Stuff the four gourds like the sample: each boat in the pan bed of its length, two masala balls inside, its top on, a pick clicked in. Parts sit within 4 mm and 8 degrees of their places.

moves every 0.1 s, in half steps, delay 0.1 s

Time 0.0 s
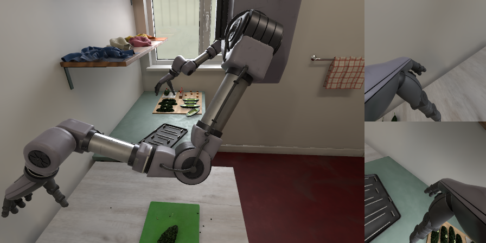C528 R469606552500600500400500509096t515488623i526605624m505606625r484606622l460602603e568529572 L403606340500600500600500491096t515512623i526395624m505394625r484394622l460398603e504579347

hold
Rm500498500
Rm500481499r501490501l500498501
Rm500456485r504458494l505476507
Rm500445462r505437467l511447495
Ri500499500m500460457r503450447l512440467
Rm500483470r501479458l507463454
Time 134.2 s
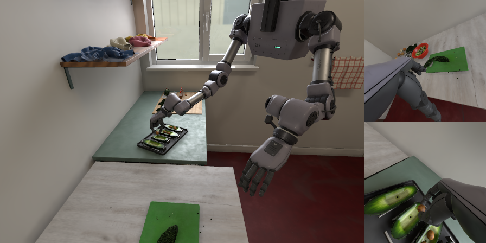C528 R458649502499600500400499509006t515532624i522561625m505545563r488543556l472540551e552579536 L556606360500600500586500551096t515512623i526395624m505394625r484394622l460398603e634579425

hold
hold
hold
R500514500
R502528501
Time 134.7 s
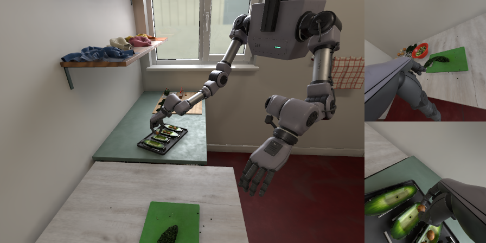C528 R458650502499600500400499510006t515532624i522561625m505545563r488543556l472540551e552578536 L556606360500600500586500551096t515512623i526395624m505394625r484394622l460398603e634579425

R502530501498500499500
R500524500
hold
hold
hold
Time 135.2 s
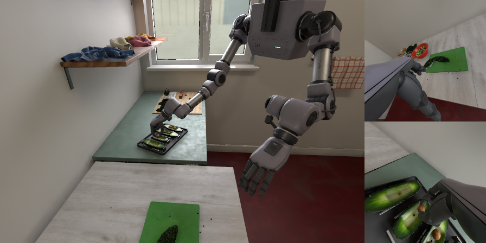C528 R458655502500600499400500510006t515532624i522561625m505545563r488543556l472540551e550577536 L556606360500600500586500551096t515512623i526395624m505394625r484394622l460398603e634579425

R502502501
Rt501508498i499492497
Rt501503499i500497499
Rt500499500i500501500
hold
Rt500499500i500501500
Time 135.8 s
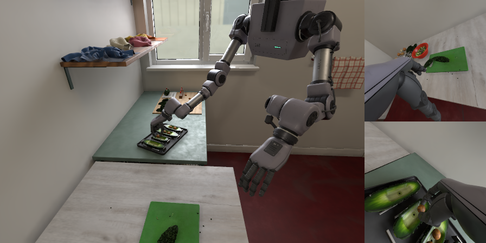C528 R458655502500600499400500510009t514530624i522563625m505545563r488543556l472540551e550577536 L556606360500600500586500551096t515512623i526395624m505394625r484394622l460398603e634579425

hold
Rt500499500i500501500
hold
Rm500500501r500500501l500500501
Rt501499500i500501500m500499505r500499505l500499504
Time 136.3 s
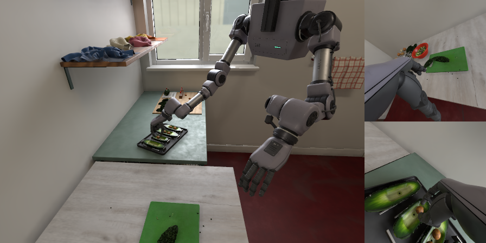C528 R458655502500600499400500510010t514529624i522564625m505545563r488543556l472540551e550577536 L556606360500600500586500551096t515512623i526395624m505394625r484394622l460398603e634579425

Rm500498507r500497506l500499504
Rt500498500i500502500m500499507r500498507l500499505
R500492500t500495500i501505500m500500506r500499505l500499505
R500482500t500494500i501506500r500500504
R501464505m500500503
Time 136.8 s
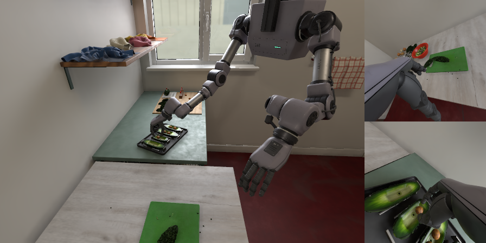C528 R458653502500600499400500510017t515524624i522569625m505543573r489540565l473538558e551578536 L556606360500600500586500551096t515512623i526395624m505394625r484394622l460398603e634579425

R505450519501502498500l500500501
R513452555501510498500
R522464591500518500500
R529478621500524500500
R530486631502526501500
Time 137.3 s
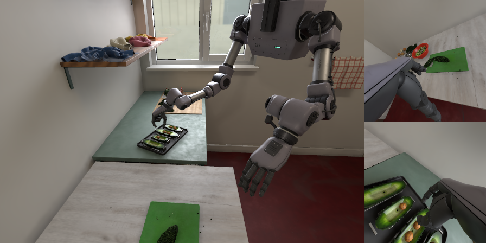C528 R463643519500600499402500520020t515522624i523571625m505543574r489540566l473538559e561587547 L556606360500600500586500551096t515512623i526395624m505394625r484394622l460398603e634579425

R530494631503526499500
R532498632501526498500
R532500632500526500500
R533500635500528500500
R531500629501526498500
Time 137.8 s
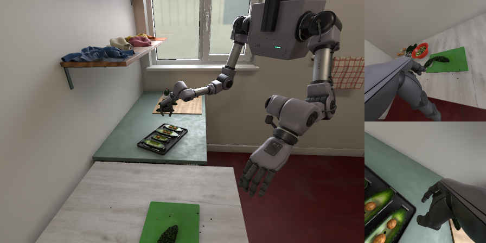C528 R471642553500600499410500543020t515522624i523571625m505543574r489540566l473538559e571593572 L556606360500600500586500551096t515512623i526395624m505394625r484394622l460398603e634579425

R531500629501526498500
R530500631501526498500
R533502635501526498500
R532500632502526501500
R531500629502526501500
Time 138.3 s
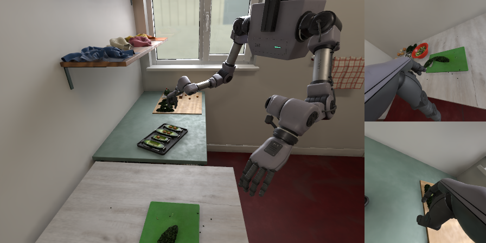C528 R480642587500600500422500563020t515522624i523571625m505543574r489540566l473538559e576588602 L556606360500600500586500551096t515512623i526395624m505394625r484394622l460398603e634579425

R531500629500526500500
R532500632501526498500
R532498632501526498500
R533500630500526500500
R533500630500526500500
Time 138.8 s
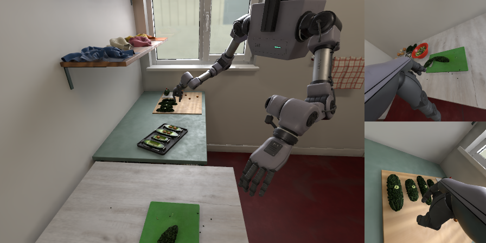C528 R488642621500600500439500579020t515522624i523571625m505543574r489540566l473538559e577569630 L556606360500600500586500551096t515512623i526395624m505394625r484394622l460398603e634579425

R532500632501526498500
R530498631500526500500
R531498629500526500500
R533500630501526498500
R533500630501526498500
